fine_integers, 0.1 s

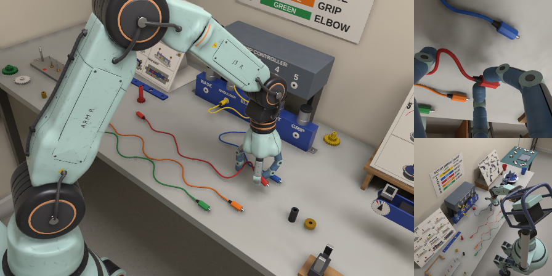R 398 -227 47, -2 -17 -99, -9 -98 17, 48, tips 0 -71 146, 13 2 140, -12 1 140. Base. Camera -253 -500 729, 63 44 -64, 62 -78 8
39813,-22656,4727,29674,-1412,-113,4802,0,-7093,14607,1263,181,13989,-1231,80,14015,0,0,0

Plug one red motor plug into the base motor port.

39888,-22018,7927,29686,-1426,-149,1840,0,-4993,14707,-1,-22,13269,44,-31,13311,-7,-1,-1
